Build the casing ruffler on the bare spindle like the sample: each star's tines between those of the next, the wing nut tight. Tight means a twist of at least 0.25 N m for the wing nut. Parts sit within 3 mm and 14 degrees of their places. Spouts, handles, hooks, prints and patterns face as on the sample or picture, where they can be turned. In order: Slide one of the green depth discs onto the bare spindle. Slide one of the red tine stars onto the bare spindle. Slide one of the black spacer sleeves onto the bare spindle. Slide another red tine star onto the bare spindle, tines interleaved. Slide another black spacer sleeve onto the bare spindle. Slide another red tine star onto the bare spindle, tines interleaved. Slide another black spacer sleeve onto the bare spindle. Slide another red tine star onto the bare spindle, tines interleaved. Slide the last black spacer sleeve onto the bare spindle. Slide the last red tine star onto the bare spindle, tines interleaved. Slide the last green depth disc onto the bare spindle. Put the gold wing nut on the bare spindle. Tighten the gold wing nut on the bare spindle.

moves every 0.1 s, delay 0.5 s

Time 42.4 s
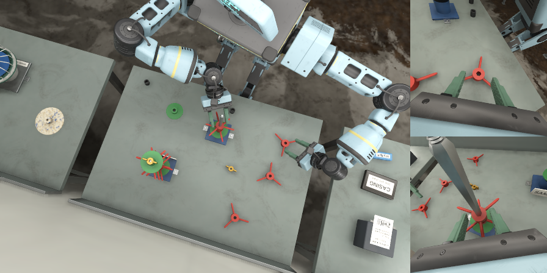C579 R512752317516571431403499476049e432690377 L590777296453570553575500566057e659709325

R509513528501484500500e490505509
R509526532501486501500e491516502
R510534533502489501500e494524495
R511538530502491501500e496527491
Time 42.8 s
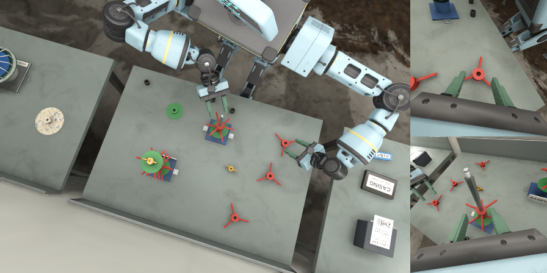C579 R511740323527569432407499463049e425683386 L590776296453570553575500566057e659709325

R511542524501493501500e501536486
R511543518501495501500e504540485
R512540509501497500500e507538485
R512535501500498500500e507534487
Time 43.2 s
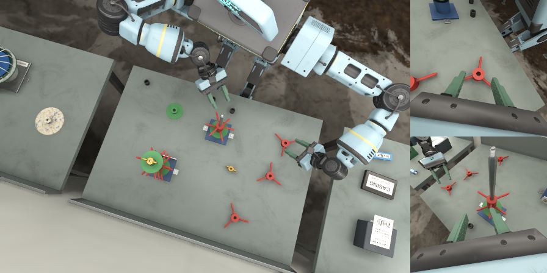C579 R516747336540570441418499443049e421689388 L590776296453570553575500566057e659709325

R511526496500498500500e507524490
R509519495500497500500e507516493
R505511495e505509496
R503506497e503504497
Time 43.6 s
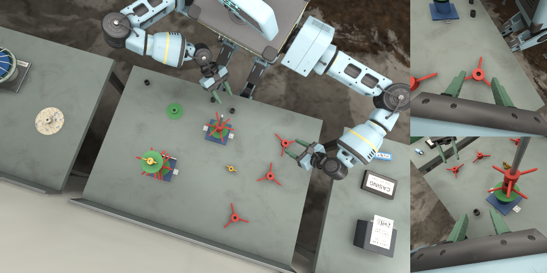C579 R521765345545572446424500435049e422705382 L590777296453570553575500566057e658709325

hold
hold
hold
R503505496
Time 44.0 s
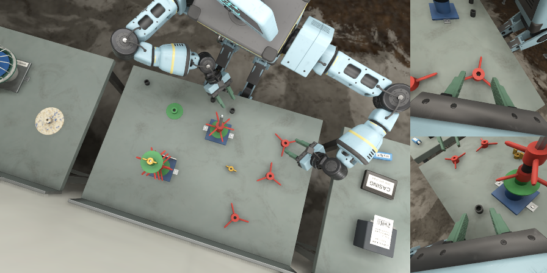C579 R525776343547571448426499433049e425713378 L590776296453570553575500566057e659709325

R506511493
R508515491
R509516491500499500500
R508515492
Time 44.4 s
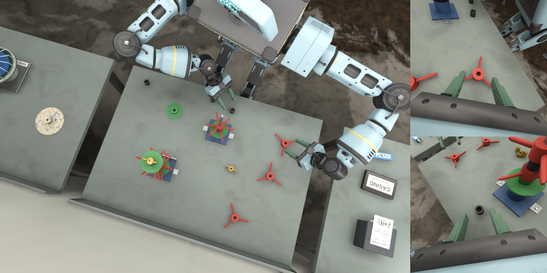C579 R525777343547571448426499433049e426713378 L590776296453570553575500566057e659709325

R507511494500500500460
R504506496500500500460
R501502498500500500460
R500501499500500500468
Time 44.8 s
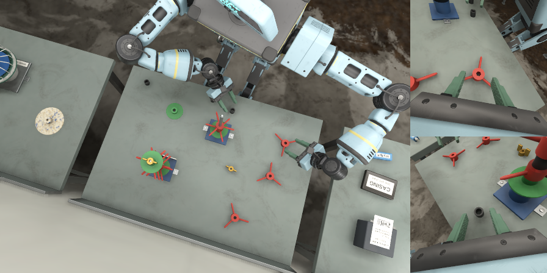C579 R529782339547571448426499432049e429719375 L590776296453570553575500566057e659709325

hold
hold
hold
hold
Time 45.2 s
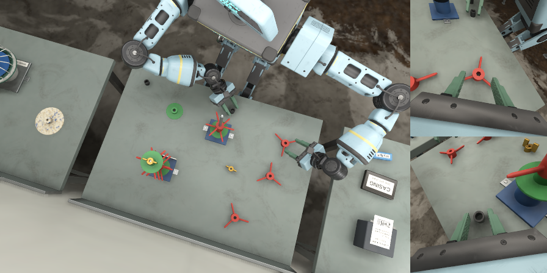C579 R530785337547571448427499432023e431721374 L590776296453570553575500566057e659709325

R500492500
R500483500500501500500e500484498
R501472499500502500500e502475497
R502464499500503500500e501472498 L500500500
R502456498500505500500e504466498
R503452497500507500500e505461498
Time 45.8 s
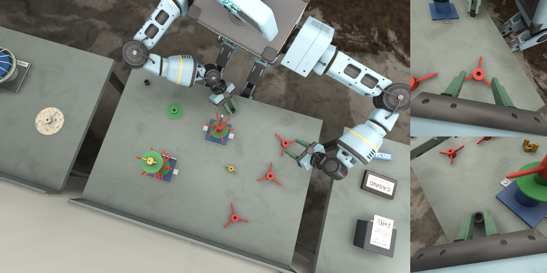C579 R530784337547571448427500432022e431721374 L590776296453570553575500566057e659709325

R504450495500508500500e509460499 Le500499501
R504450492500508500500e510461501 Le500500500
R505451489500508500500e512462502
R505451486500508500500e514465503
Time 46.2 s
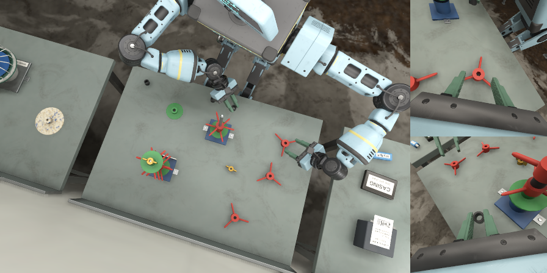C579 R531769337545571446423500436022e432708373 L590777296453570553575500566057e658709325

R506453481500507500500e512468504
R506456477500506500500
R506458473500504500500
R504460470499502500500
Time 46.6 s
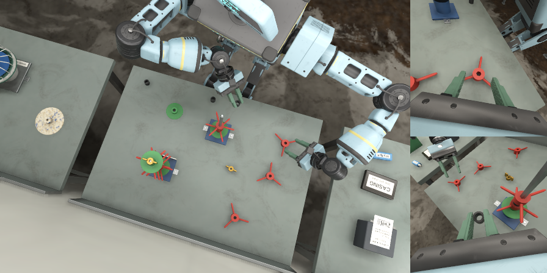C579 R533747334538571441416500446022e436691373 L590777296453570553575500566057e658709325

R499461468499499500500
R493464469500495500500
R480472481500490499500
R468482494499487499500
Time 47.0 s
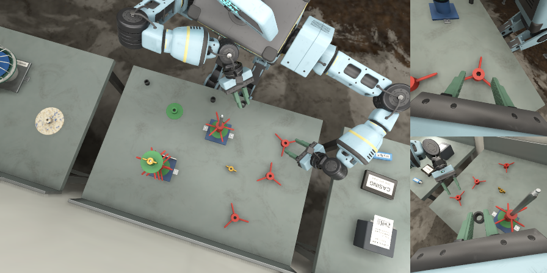C579 R535728324532572438411500453022e442679374 L590776296453570553575500566057e658709325

R464491503499487500500
R467498506500489500500e470514518
R474502502500492500500
R480503498500495501500
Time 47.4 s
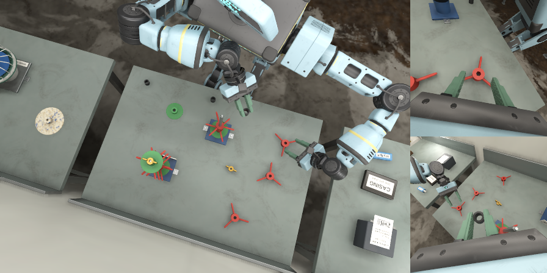C579 R532713313537572441415500447022e440678376 L590777296453570553575500566057e658709325

R488504496
R494502496500499500500
hold
hold
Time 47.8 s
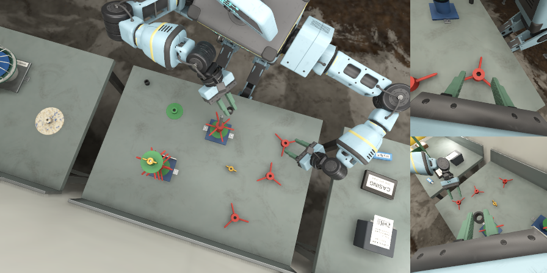C579 R518711314547571447425500434022e427684384 L590776296453570553575500566057e658709325

hold
R501507500 L497505503
R501514500 L494511507
R500517500 L492515509
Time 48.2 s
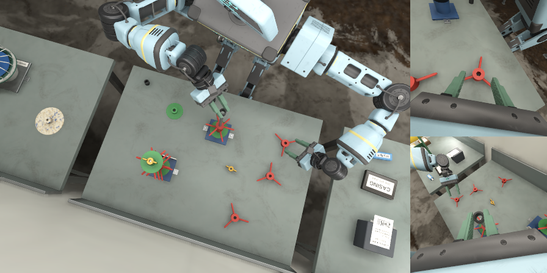C579 R514711313548571449427500432022e425687385 L590776296453570553575500566057e658709325

R499516500 L491516510499500501500
R500516500 L492514509
R500516500 L494511506500500500460
R500518500 L496506503500500500460
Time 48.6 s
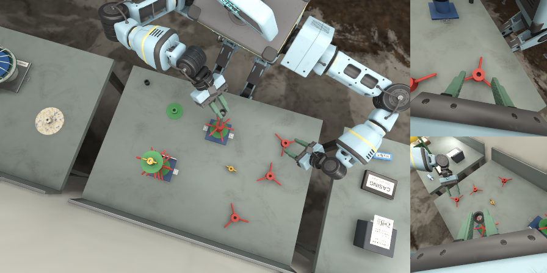C579 R515714313548571449427500432022e424688384 L589779298453570553575500566057e658709325

R500521500e497508500 L498503502500500500460
R500526500e496511500 L500501501500500500461
R500530500e496515499
R500534500e497517498
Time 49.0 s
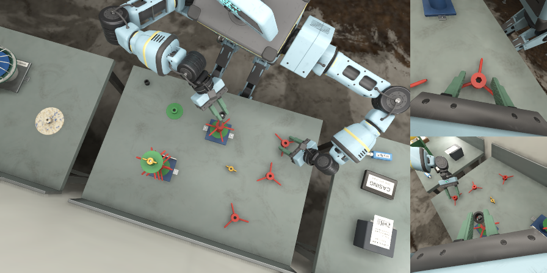C579 R514721313548571449427500432022e423692384 L586785302452570553575501566053e658711324

R500534500e497518499
R500531500e499516498
R500526500
R500524501
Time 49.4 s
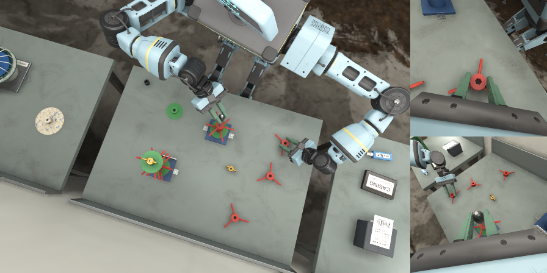C579 R514734313548571448427500432022e422697383 L585785302452570553575501566035e658711324

R500517500
R500513500
R500509500
R500505500
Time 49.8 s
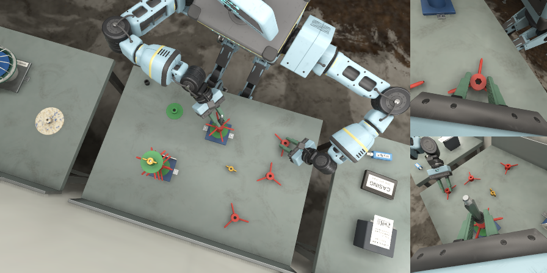C579 R514746313548571449427500432022e422704383 L585785302452570553575501566035e658711324

R500502500
R500501500
R500501500500500500522
hold
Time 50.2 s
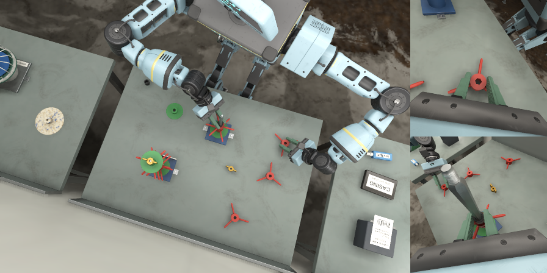C579 R514752313548571448427500432022e422708382 L585785302452570553575501566035e658711324

hold
hold
hold
hold
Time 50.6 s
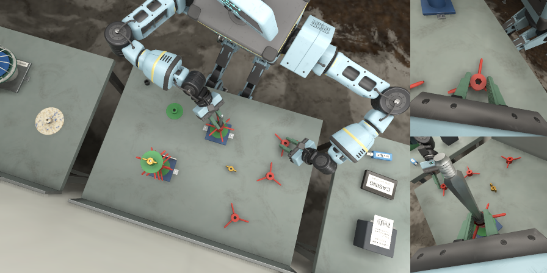C579 R514753313548571448427500432038e422709382 L585785302452570553575501566035e658711324

R496494504 L499492500
R492487508500501500500 L499482500
R490477510501502501500 L497470499500501500500
R489469510502503502500e494475510 L496462498500502500500
R490461508504504503500e498467509 L494454497500503500500e501496502
R489457508505505504500e501466508 L492449497500503500500e501499502
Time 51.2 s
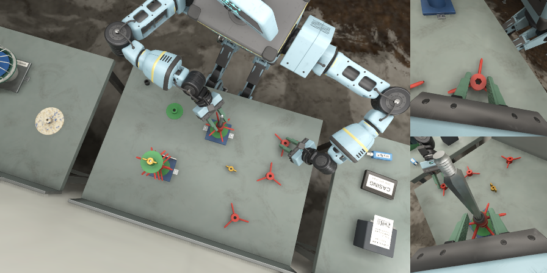C579 R514752313548571448427500432044e421708383 L585784302452570553575501566035e658711324

R481464514504504504500e493474517 L491448497
R471475522504502503500e483484528 L491448496501502500500
R463488527503500502500 L490448497
R461498530501498501504 L489447496500500501500
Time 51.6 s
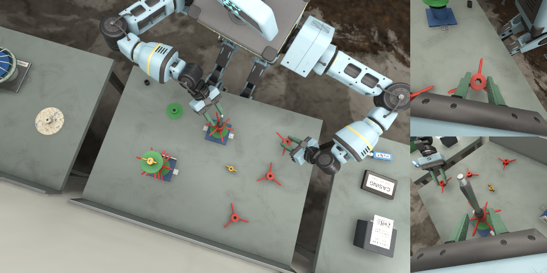C579 R509742317545573448424500435044e419699387 L584771301454570554576501565035e659707326

R462506530500497500500 L489448496500497501500
R462510530500496500500 L489448497501495500500
R462512530500497500500e479517551 L489452497501491500500
R462515529500497499500e484517553 L489458497500487501500
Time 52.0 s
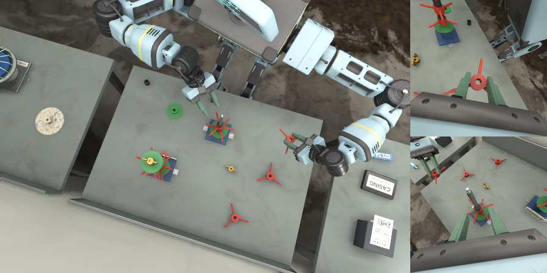C579 R498727326539578451422500438044e413691398 L580746300456571556578500562035e658708324

R463517528500497499500e486519554 L490467499500484501500
R464518527499498499500e492519553 L489478501500482500500
R463519527e497516554 L485486503500481500500
R464520527499499499500 L480491505500482500500
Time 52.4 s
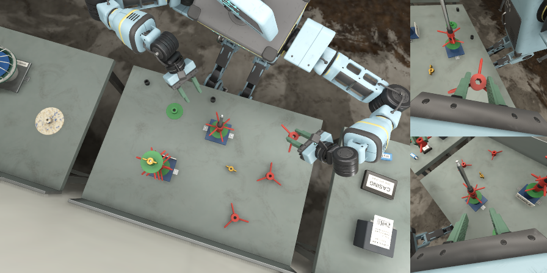C579 R483730338541578453424500435048e403699419 L576726298453571553575500566035e655711320

R464521526499498499500 L470494507500484501500
R464523524 L460497510501486501500
R464524523499500499500 L453497512501490500500
R464526523499500499500 L450498513500494500500
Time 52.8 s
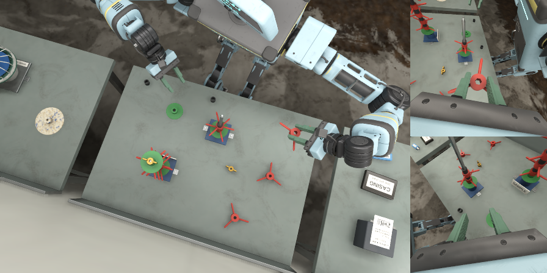C579 R467738351544577453427501432048e400707443 L571714298441571539556501583035e657708322

R465527522499500499500 L449498513500497500500e456516458
R466528522498500499500 L448498514
R466529521498500499500 L448498514
R467530520499501499500 L450499513
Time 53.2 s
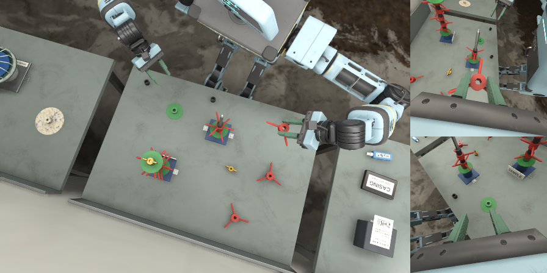C579 R450748363546575452428501431048e403712465 L554711303433571524534500594035e651712316

R473530516499501499500 L455500511500501501500
R479528511 L462501509
R487524506499500500500 L470501507500500500500
R494519502 L478501505500499500500
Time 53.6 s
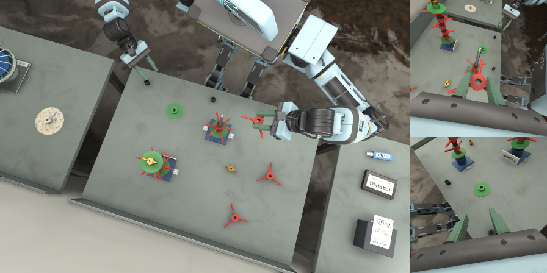C579 R437759372548573450428500431048e409713478 L534711309433571522532500595035e630718299

R498513500 L486501503
R501507498500501500500 L493501501500499500500
hold
hold
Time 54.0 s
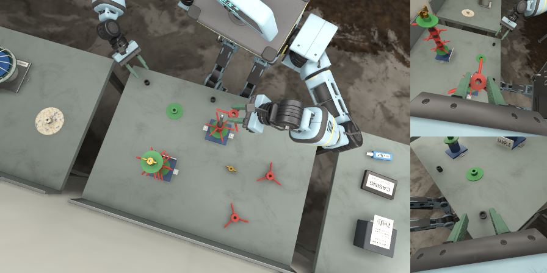C579 R426771378548571449427500432048e411713481 L516711314433571523533500594035e612718291

hold
hold
R503505497 L500505500e504500501
R506511494 L500511500
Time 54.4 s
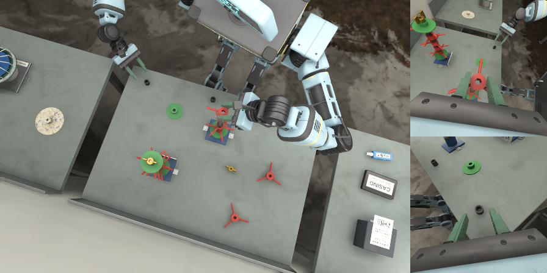C579 R425776378548570448426500432048e410714480 L510711315433571522531500595035e608718290

R509515491 L500513500
R509516490 L500513500
R508514491500499499500 L500512500
R506511494500499499460 L500512500
